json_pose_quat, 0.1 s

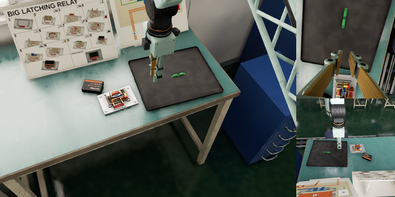R 837 45 83, 0 1 -100, -100 3 0, 23. Camera 134 393 975, 54 -24 -81, -38 -92 2
{"arm": {"position": [0.837, 0.045, 0.083], "rotation": [0.004, -0.696, 0.718, 0.003], "gripper": 0.023}}

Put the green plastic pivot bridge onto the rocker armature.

{"arm": {"position": [0.845, -0.020, 0.083], "rotation": [0.000, -0.687, 0.727, -0.001]}}
